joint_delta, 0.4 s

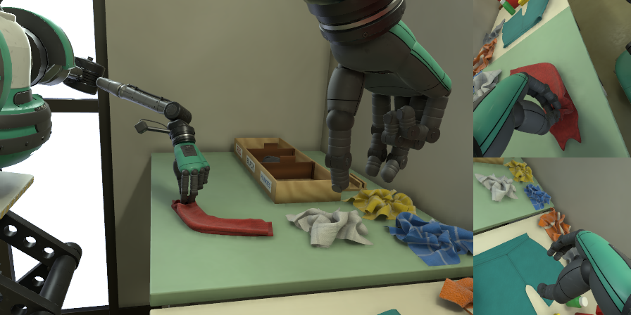R joints -4 103 23 101 112 -61 -12, 503 -380 278, -1 1 -100, 89 45 0, 49, tips 15 15 125, 23 79 126, 6 79 126, -10 40 66, -22 39 59. L joints 54 78 -66 120 99 -48 -46, 391 204 26, 0 0 -100, -25 97 0, 0, tips 16 -43 122, 24 -55 124, 6 -53 123, -10 -43 56, -22 -42 51. Torso joints 219. Base. Camera 312 -685 377, 22 94 -26, 98 -21 4

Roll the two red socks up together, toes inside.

Rt500500500m500500500r500500500l500499499 L495499498496499505493501t501485494i499508497m500506497r500500500l500500500 B500500500
